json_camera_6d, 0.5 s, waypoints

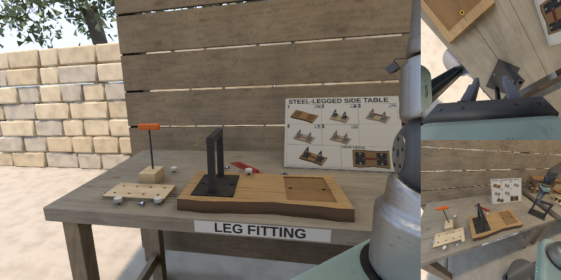R 539 -36 658, 3 97 22, 68 -18 71, 52. Camera 355, -4 -97 -22
{"arm": {"position": [0.539, -0.036, 0.658], "rotation": [-0.734, -0.129, 0.667, 0.679, -0.181, 0.711], "gripper": 0.052}}

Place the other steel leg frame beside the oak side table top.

{"arm": {"position": [0.640, -0.018, 0.634], "rotation": [-0.340, -0.196, 0.920, 0.940, -0.115, 0.323], "gripper": 0.052}}
